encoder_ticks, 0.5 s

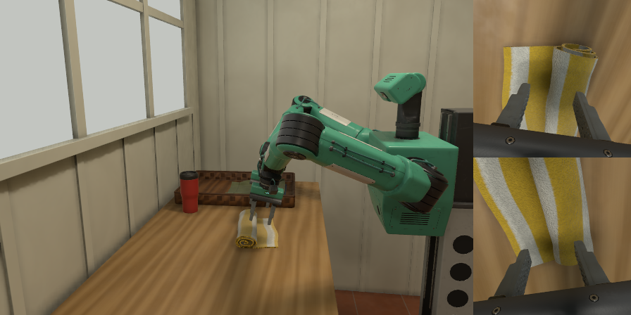R joints 118 27 -120 112 -85 64 -13, 558 -90 95, 22 1 -98, 97 5 22, 54. L joints 118 25 -119 114 95 -65 -3, 536 75 92, 21 1 -98, 98 5 21, 54. Torso joints 515. Base. Camera 400 1331 585, 17 -96 -21, -99 -17 -1
3390,2357,687,3318,1082,2774,1898,54,3393,2334,694,3346,3124,1313,2016,54,515,0,0,2048

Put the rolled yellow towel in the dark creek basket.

3341,2336,721,3182,1233,2857,1746,54,3342,2331,729,3221,3271,1245,1860,54,515,0,0,2048
